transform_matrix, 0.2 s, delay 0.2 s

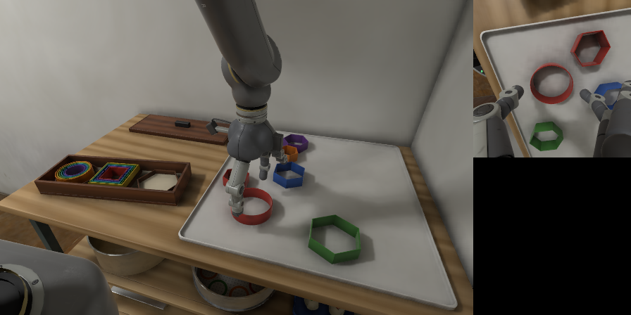R 486 -186 73, 2 -1 -100, 96 -26 3, 110, tips 0 -67 176, 30 124 157, 0 66 178, -30 124 158. Base. Camera 15 -272 458, 82 21 -53, 24 -97 -2
matrix: 0.263 0.965 0.024 0.486 0.965 -0.263 -0.010 -0.186 -0.004 0.026 -1.000 0.073; gripper: 0.110; thumb: 0.000 -0.067 0.176; index: 0.030 0.124 0.157; middle: 0.000 0.066 0.178; ring: -0.030 0.124 0.158
base: 0.000 0.000 0.000

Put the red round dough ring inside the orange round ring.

matrix: 0.263 0.965 0.024 0.486 0.965 -0.263 -0.010 -0.187 -0.004 0.026 -1.000 0.071; gripper: 0.111; thumb: 0.000 -0.068 0.176; index: 0.030 0.125 0.157; ring: -0.030 0.124 0.157
